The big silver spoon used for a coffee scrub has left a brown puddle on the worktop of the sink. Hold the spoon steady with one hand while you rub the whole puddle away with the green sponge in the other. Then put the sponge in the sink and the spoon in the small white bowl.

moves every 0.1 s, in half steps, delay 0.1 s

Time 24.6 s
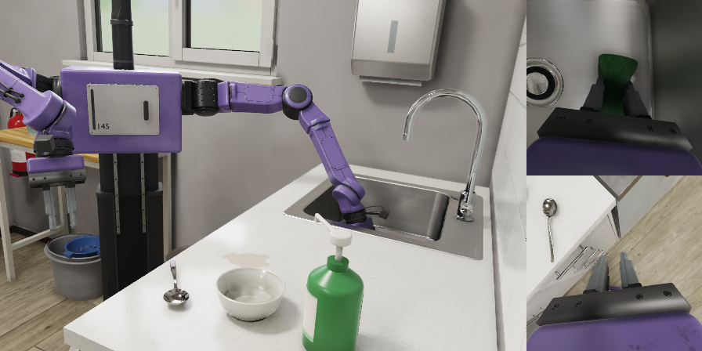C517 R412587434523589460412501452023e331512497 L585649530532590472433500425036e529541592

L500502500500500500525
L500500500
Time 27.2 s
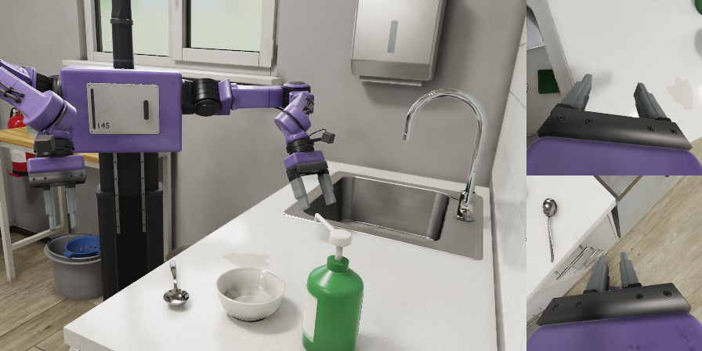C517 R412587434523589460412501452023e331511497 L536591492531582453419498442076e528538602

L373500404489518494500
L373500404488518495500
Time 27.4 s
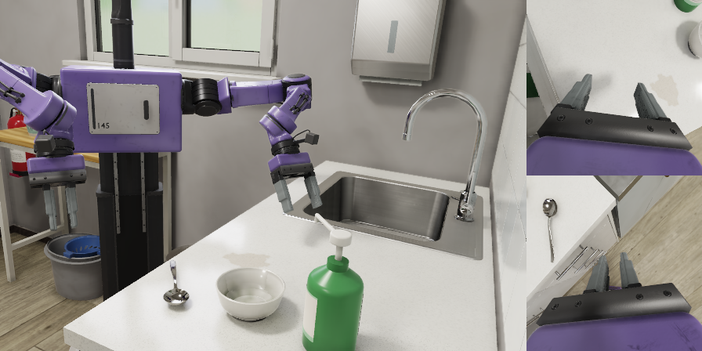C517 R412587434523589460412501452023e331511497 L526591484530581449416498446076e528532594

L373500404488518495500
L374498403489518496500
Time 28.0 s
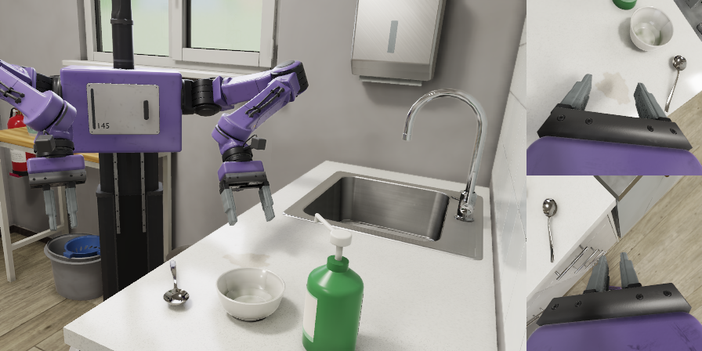C517 R412587434523589460412501452023e331511497 L496591461527575439409498458076e520522567

L374502406488516495500
L377508409488518495500
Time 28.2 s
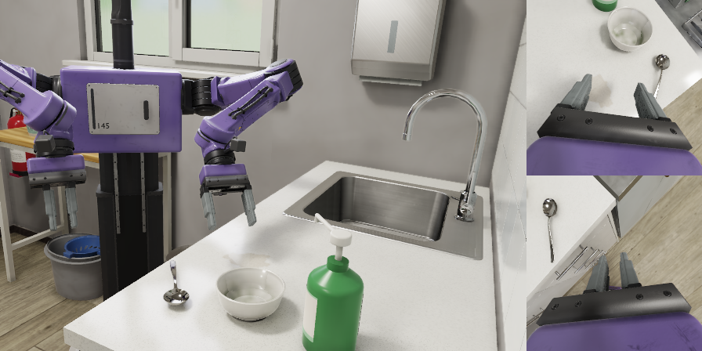C517 R412587434523589460412501452023e331511497 L487591454525572436407499462076e515521558

L384516413488518495500
L399532424488518495500
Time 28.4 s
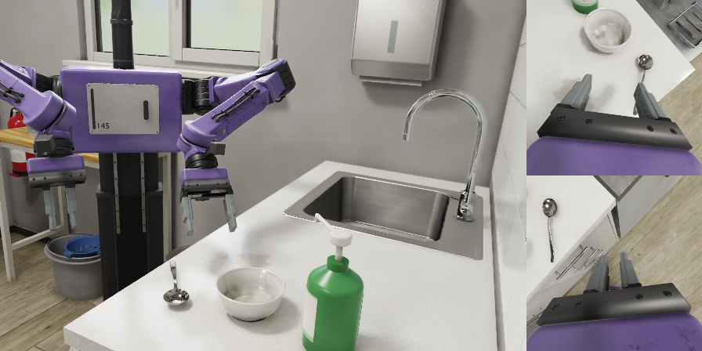C517 R412587434523589460412501452023e331511497 L477591446523570432406499466076e509521550

L415548436489518496500
L443558457490514495500
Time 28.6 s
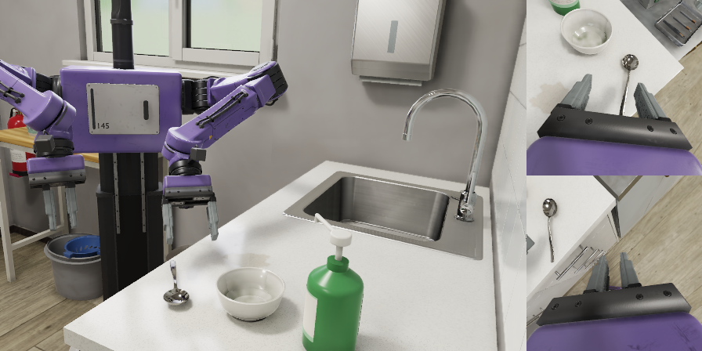C517 R412587434523589460412501452023e331511497 L467595439520567429404500472076e502525541

L470556475
L488540489496506498500
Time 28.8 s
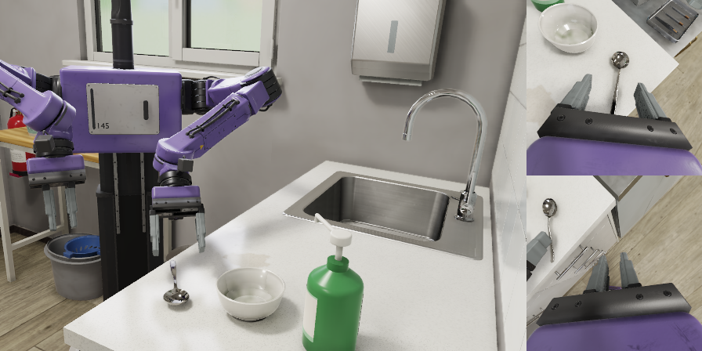C517 R412587434523589460412501452023e331511497 L464599437519565427403500475076e500526539

L497522497
hold
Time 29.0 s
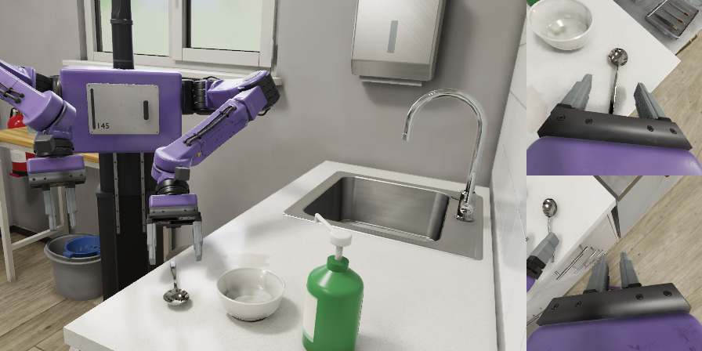C517 R412587434523589460412501452023e331511497 L463602436518565426403500476076e499529537

hold
hold
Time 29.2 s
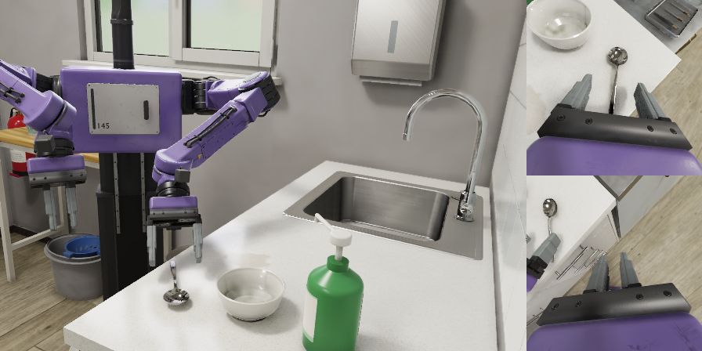C517 R412587434523589460412501452023e331511497 L463603436518564426403500477076e499530537

L496508501500500500460
L494514502500500500460
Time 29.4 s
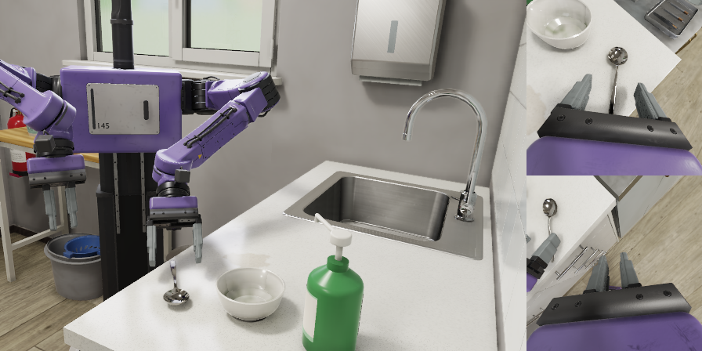C517 R412587434523589460412501452023e331511497 L463603436518564426403500477076e499530537

L493522504500500500460
L495526504500500500481
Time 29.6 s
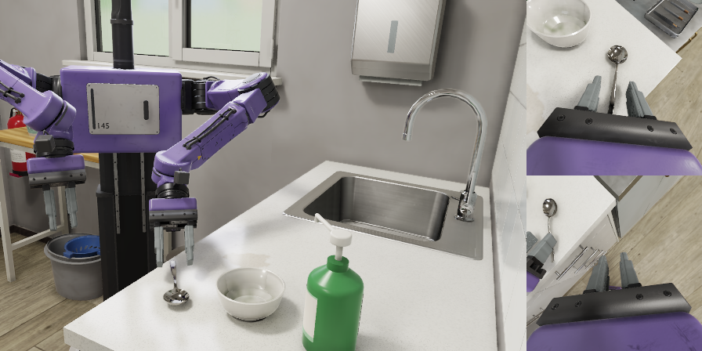C517 R412587434523589460412501452023e331511497 L463604436518564426403500477036e499530537

L497526503
L498524501
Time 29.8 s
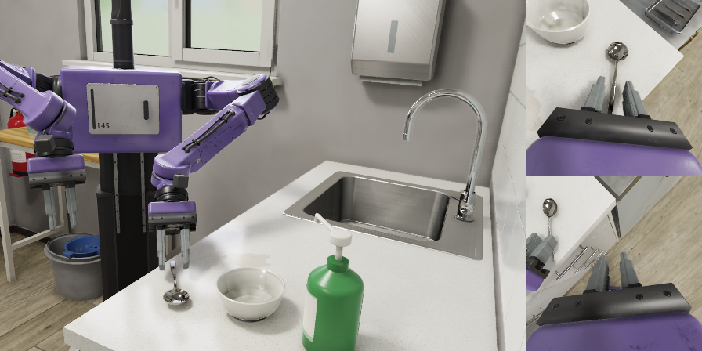C517 R412587434523589460412501452023e331511497 L462607437518565426403500477027e498532536

hold
L500508500
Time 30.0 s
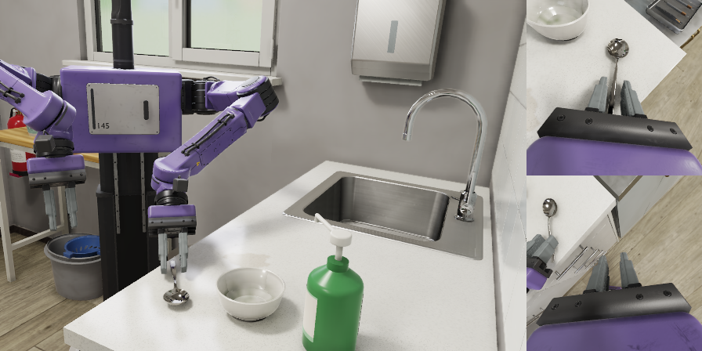C517 R412587434523589460412501452023e331511497 L462608437518564426403500477027e498532536

hold
hold
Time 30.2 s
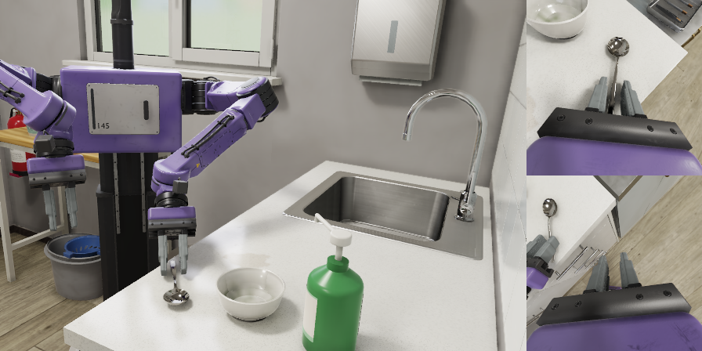C517 R412587434523589460412501452023e331511497 L462608437518564426403500477027e498533536

L500500500
hold
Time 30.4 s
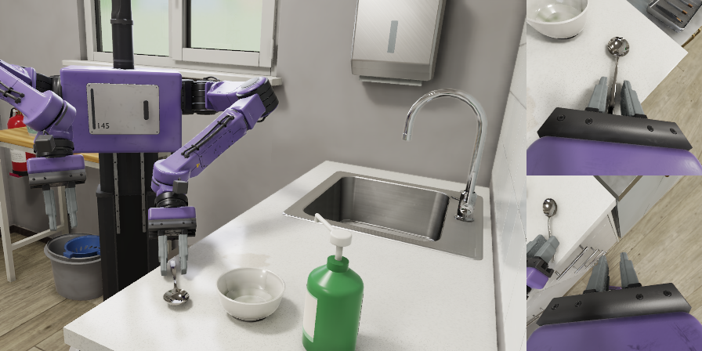C517 R412587434523589460412501452023e331511497 L462609437518564426403500477027e498533536

hold
hold
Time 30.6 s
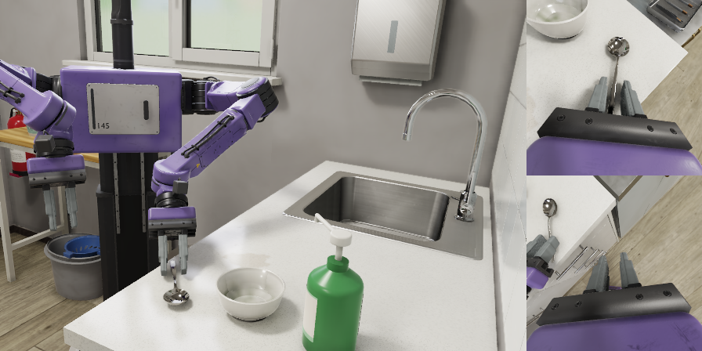C517 R412587434523589460412501452023e331511497 L462609437518564426403500477027e498533536

L500500500500500500473
hold
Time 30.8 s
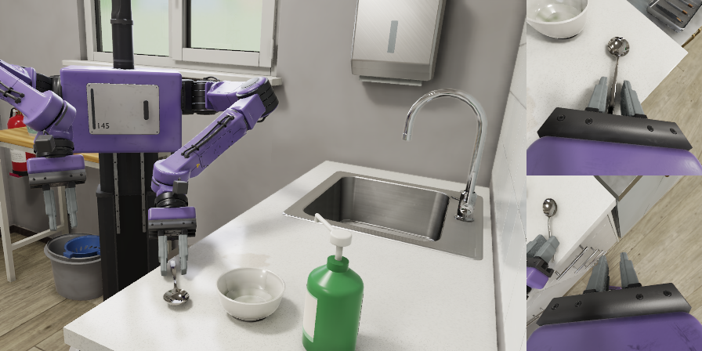C517 R412587434523589460412501452023e331511497 L462609437518564426403500477027e498533536

hold
hold
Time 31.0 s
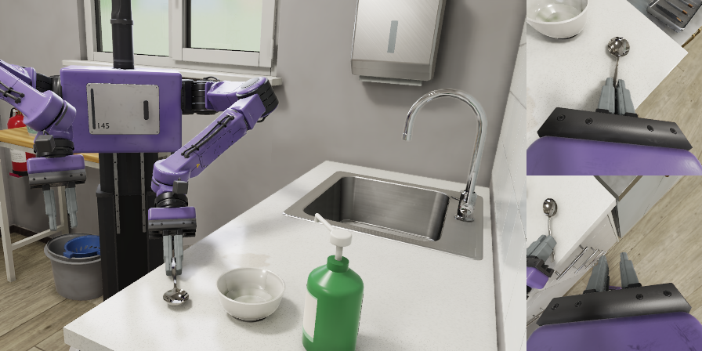C517 R412587434523589460412501452023e331511497 L462609437518564426403500477008e498533536

L500494503
L500482503
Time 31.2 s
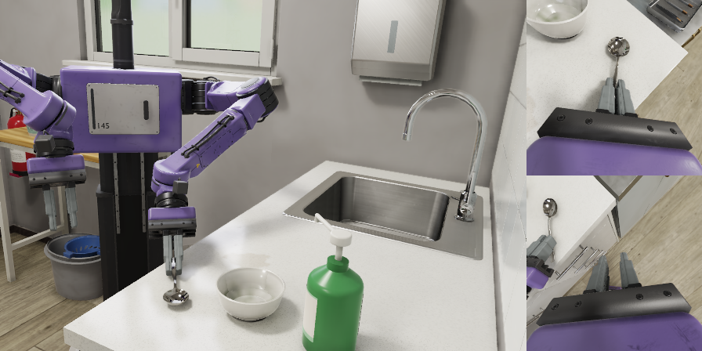C517 R412587434523589460412501452023e331511497 L462609437518564426403500477008e498533536

L500460506
L501436507503498500500
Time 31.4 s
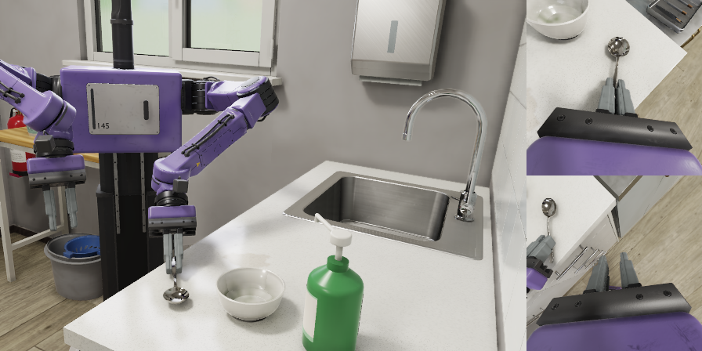C517 R412587434523589460412501452023e331511497 L462607437518565426403500477008e498533536

L511418506508498501500
L529410496515498502500
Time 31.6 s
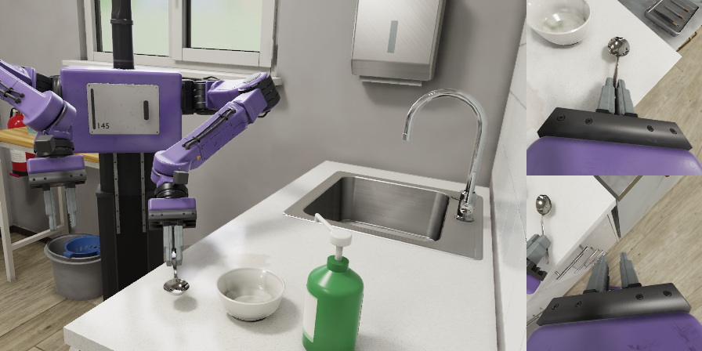C517 R412587434523589460412501452023e331511497 L463600438518566427403500476008e499528538

L549414480524498506500
L569424463532498509500
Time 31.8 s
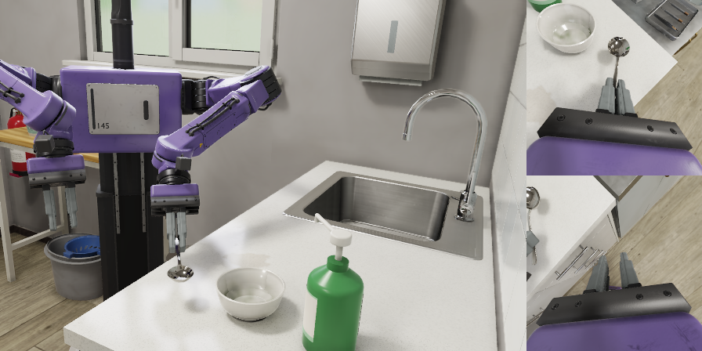C517 R412587434523589460412501452023e331511497 L465595437518568429403501476008e500526539

L581436453536498511500
L584446450536498511500
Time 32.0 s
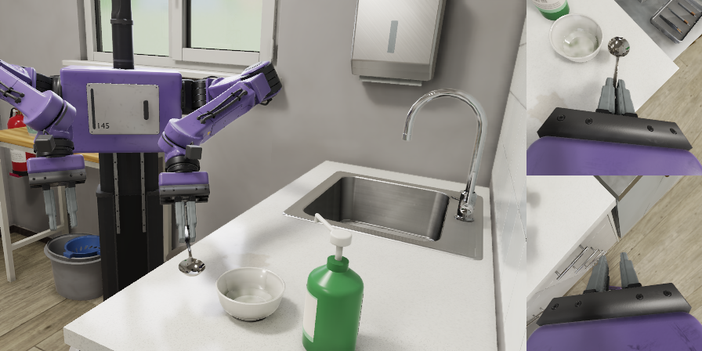C517 R412587434523589460412501452023e331511497 L471589434517575436403501475008e500523540

L571456456529498509500
L554466468522500507500
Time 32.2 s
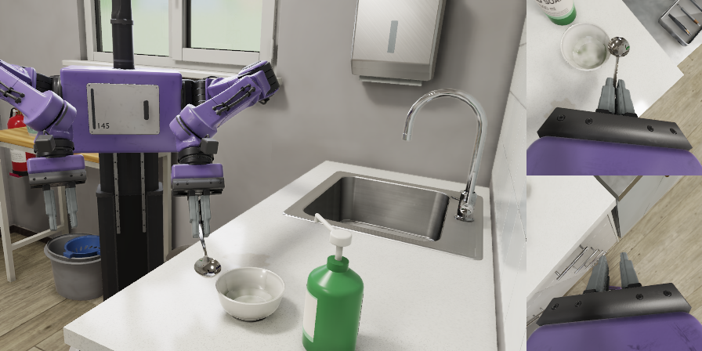C517 R412587434523589460412501452023e331511497 L478585430515582444403500474008e498523539

L534478481514500504500
hold
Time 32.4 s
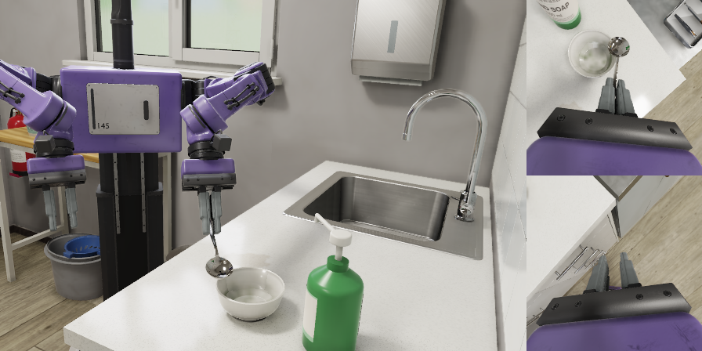C517 R412587434523589460412501452023e331511497 L482582427514585450403500474008e495523536

L507494496503500500500
hold
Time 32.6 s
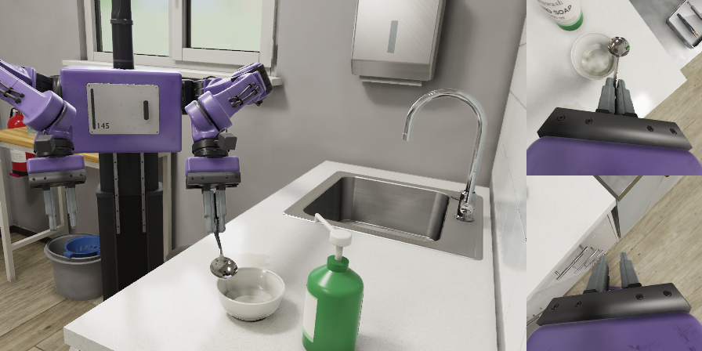C517 R412587434523589460412501452023e331511497 L483581427513586451403500474008e494524535

hold
hold
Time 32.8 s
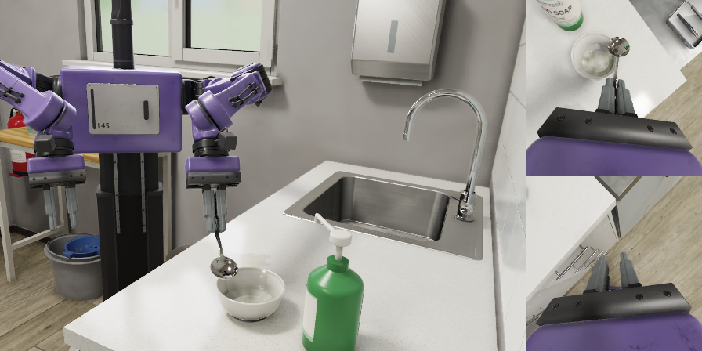C517 R412587434523589460412501452023e331511497 L483581426513586451403500474008e493524535

L515500502503500500500
L532500506506500500500
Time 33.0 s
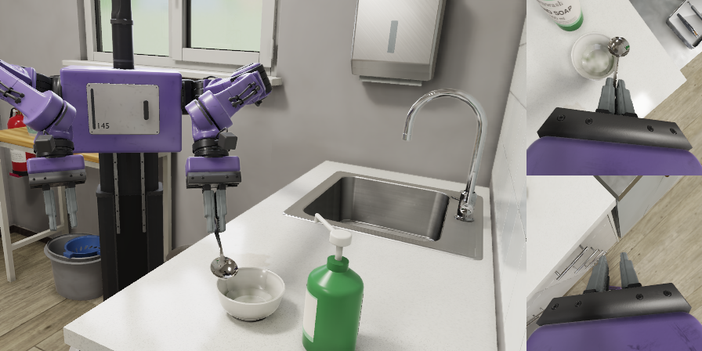C517 R412587434523589460412501452023e331511497 L484581426513587452403500474008e493524535

L557510511510500502500
L573526513514500504500
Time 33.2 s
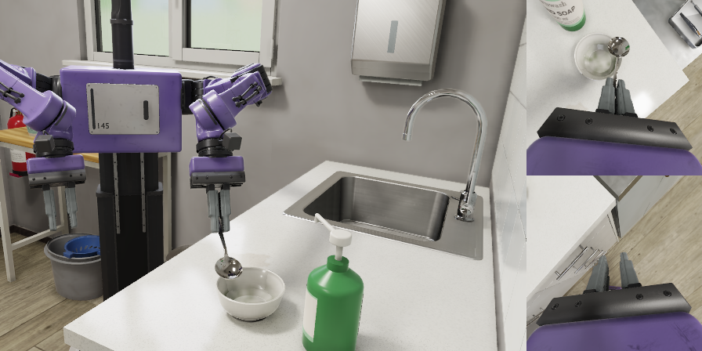C517 R412587434523589460412501452023e331511497 L487581427513588454403500474008e494525535

L562548512512500505500
L539566508510500502500
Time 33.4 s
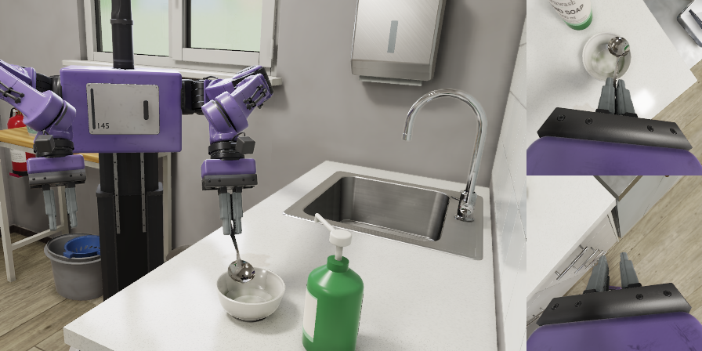C517 R412587434523589460412501452023e331511497 L492583428512589456403500474008e494526535

L517568504506500500500
L504560502
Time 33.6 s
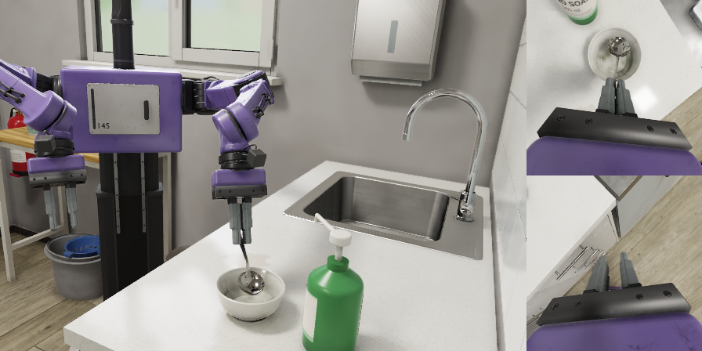C517 R412587434523589460412501452023e331511497 L495589429511590459403500474008e495529535

L500546503
L501532502
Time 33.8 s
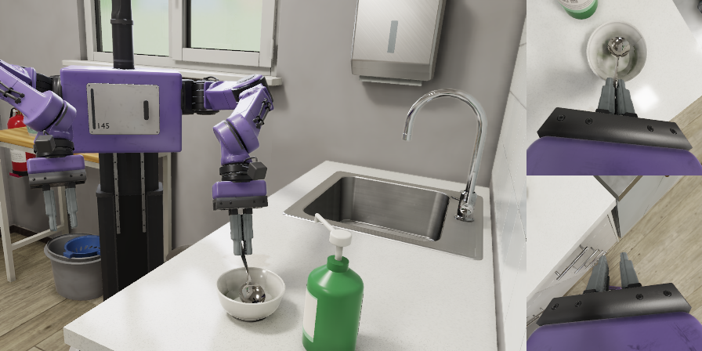C517 R412587434523589460412501452023e331511497 L495594429511591460403500474008e494531534

L501520502
hold
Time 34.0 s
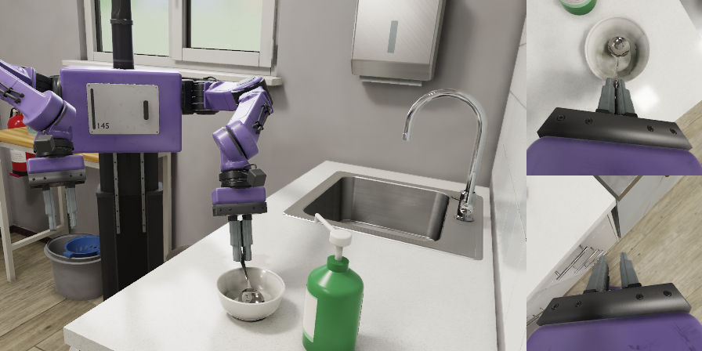C517 R412587434523589460412501452023e331511497 L495596429511591460403500474008e494533534

hold
hold
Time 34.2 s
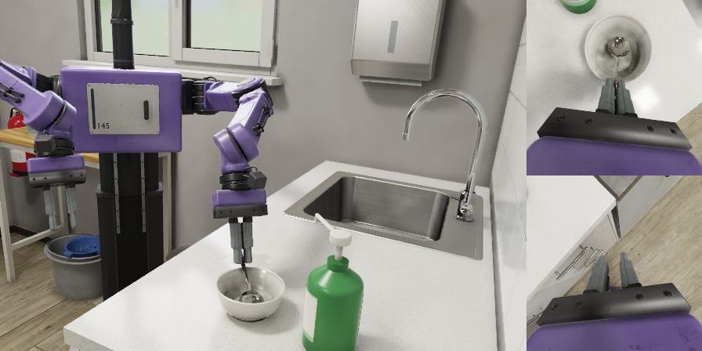C517 R412587434523589460412501452023e331511497 L496597429511591460403500474008e494533534

hold
L500500500501500502511
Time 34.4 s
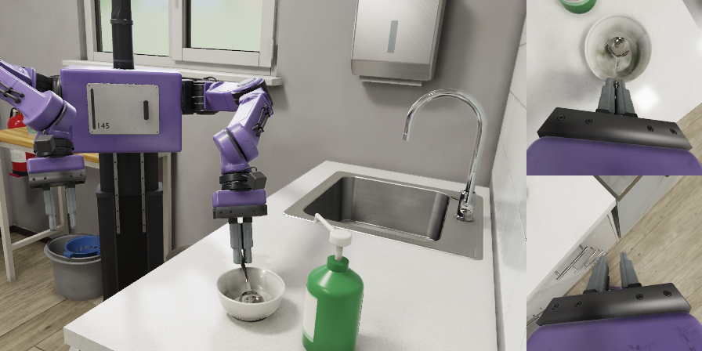C517 R412587434523589460412501452023e331511497 L495597429511591460403500474008e494533534

hold
hold
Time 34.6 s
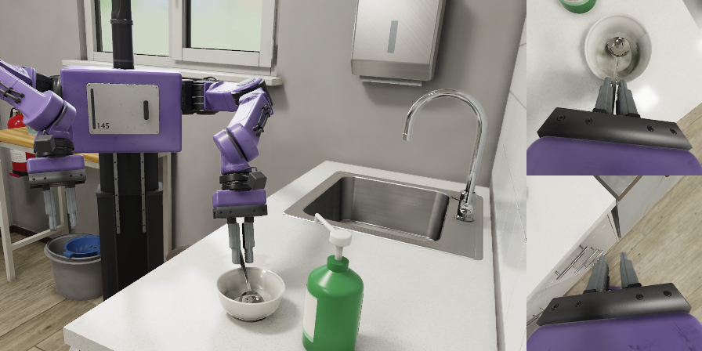C517 R412587434523589460412501452023e331511497 L495597429511591460403500474019e494533534

hold
L497492503
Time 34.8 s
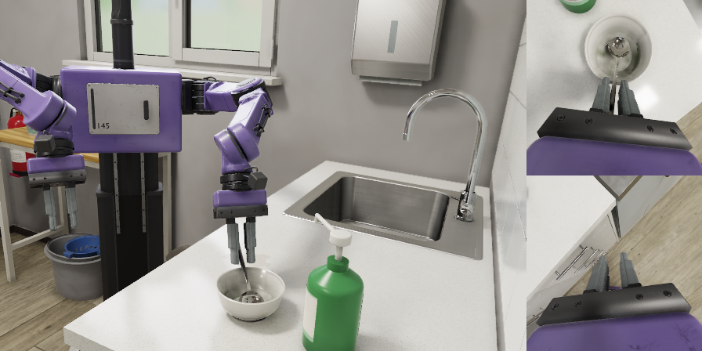C517 R412587434523589460412501452023e331511497 L496597429511591460403500474019e494533533

L497478508
L496454517
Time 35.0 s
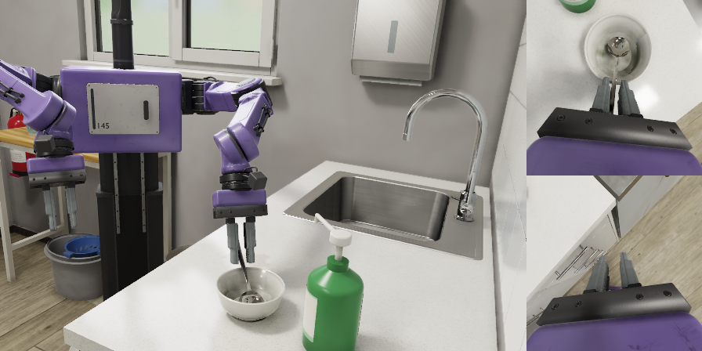C517 R412587434523589460412501452023e331511497 L495597429511591460403500474019e494533533

L494428527
L491408538
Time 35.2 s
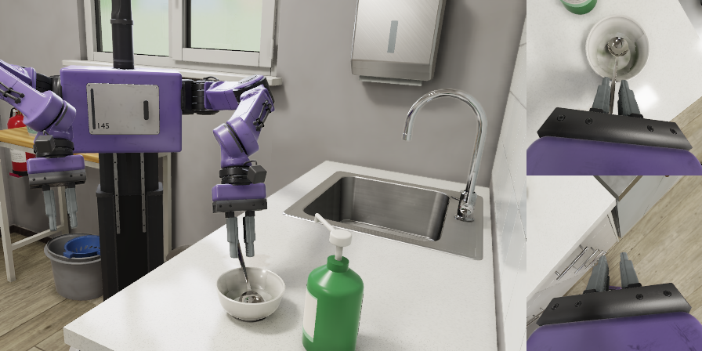C517 R412587434523589460412501452023e331511497 L495593430511591460403500474019e495532534

L488394547
L488400550
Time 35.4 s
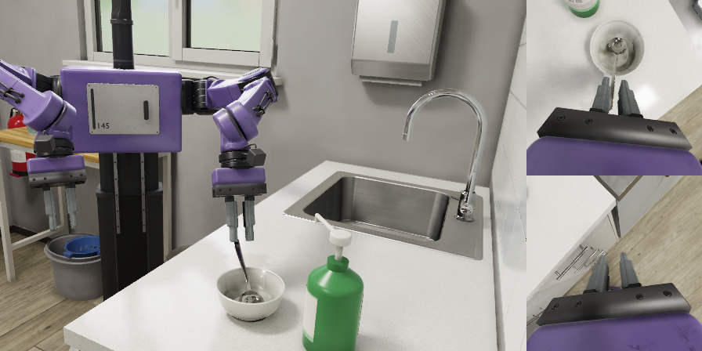C517 R412587434523589460412501452023e331511497 L494584434511591460403500474019e499524539

L490416543
L492444531
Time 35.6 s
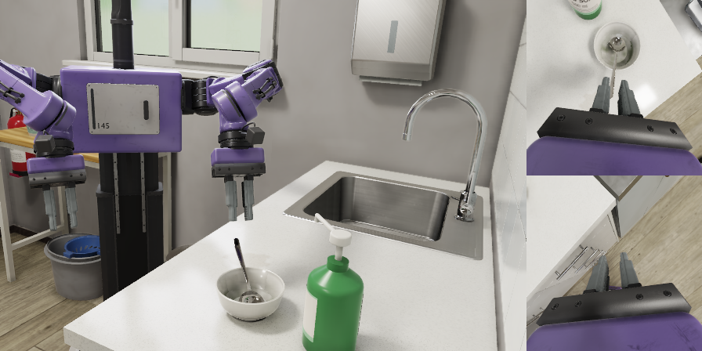C517 R412587434523589460412501452023e331511497 L493577437511591460403500474019e501522541

L495470515
hold
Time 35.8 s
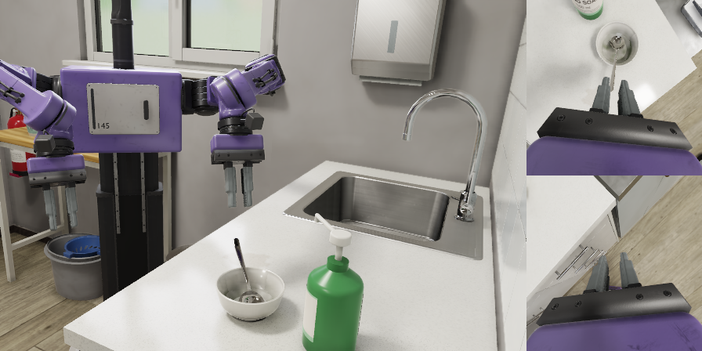C517 R412587434523589460412501452023e331511497 L493573440511591460403500474019e502518544

hold
L500498500
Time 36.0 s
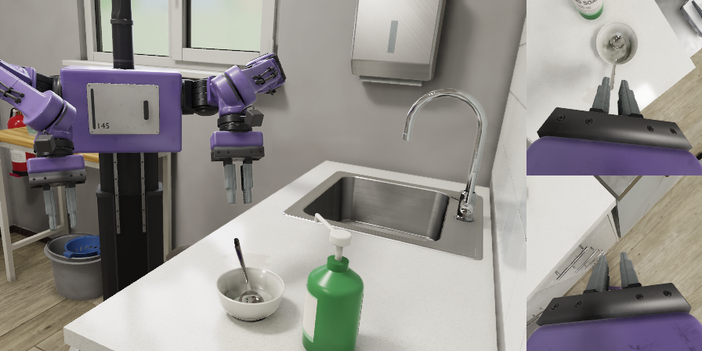C517 R412587434523589460412501452023e331511497 L493572440511591460403500474019e502518544

hold
hold
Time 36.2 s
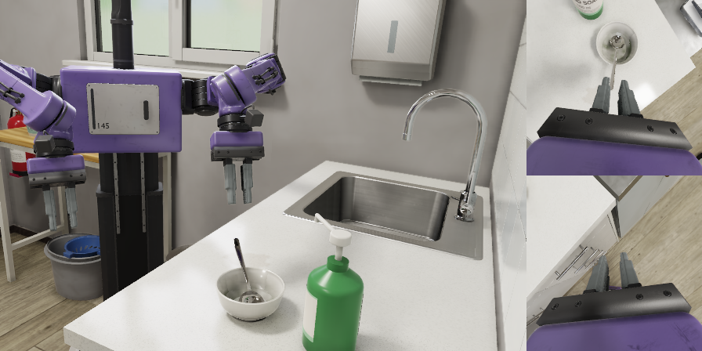C517 R412587434523589460412501452023e331511497 L493572440511591460403500474019e502518544

hold
hold
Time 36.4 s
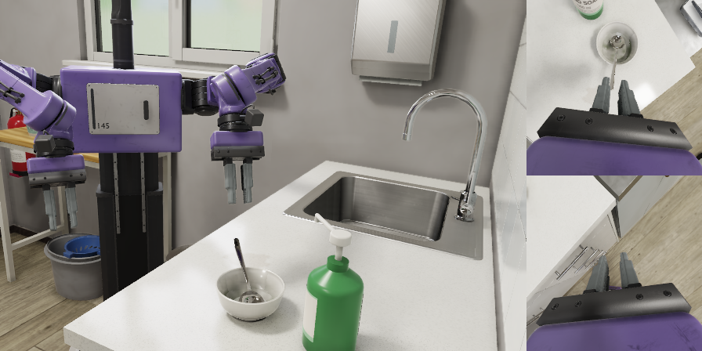C517 R412587434523589460412501452023e331511497 L493572440511591460403500474019e502518544

hold
hold
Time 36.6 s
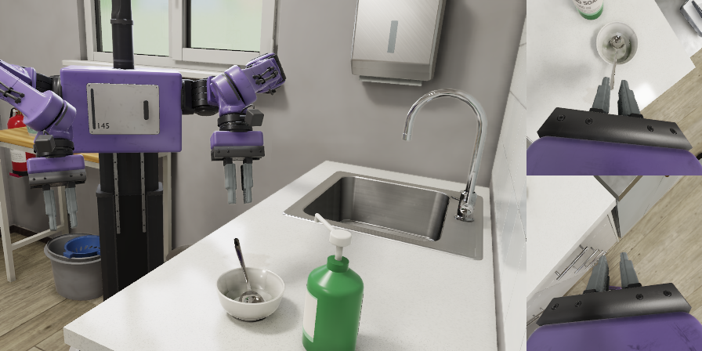C517 R412587434523589460412501452023e331511497 L493572440511591460403500474019e502518544

hold
hold
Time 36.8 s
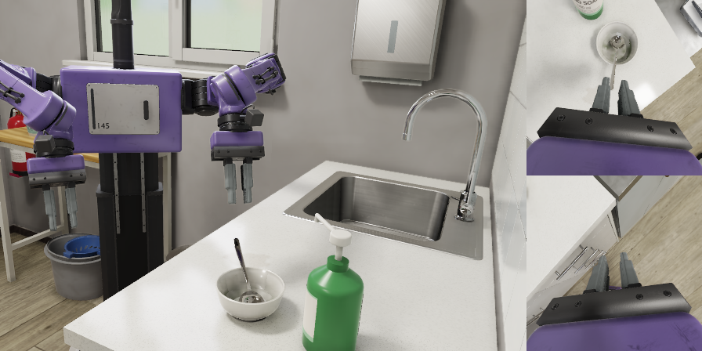C517 R412587434523589460412501452023e331511497 L493572440511591460403500474019e502518544

hold
hold
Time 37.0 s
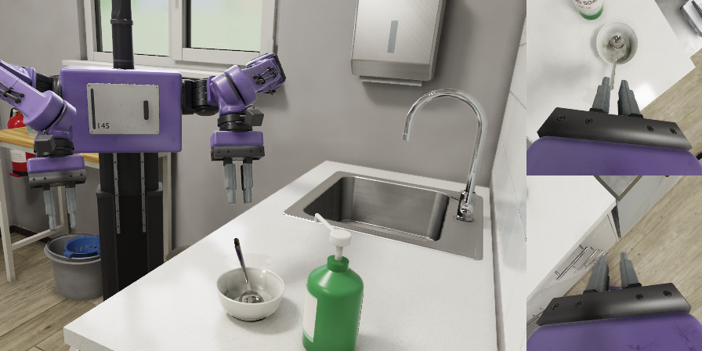C517 R412587434523589460412501452023e331511497 L493572440511591460403500474019e502518544

hold
hold
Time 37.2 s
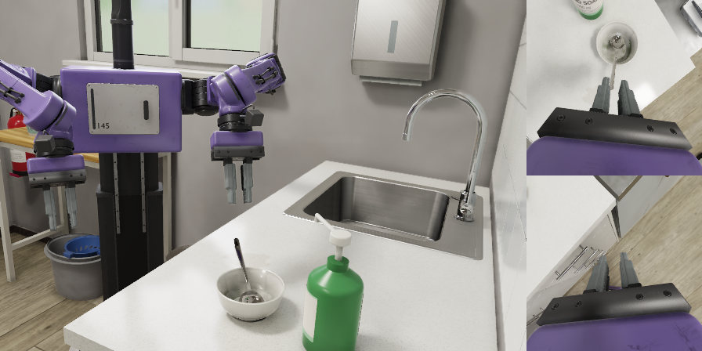C517 R412587434523589460412501452023e331511497 L493572440511591460403500474019e502518544

hold
hold
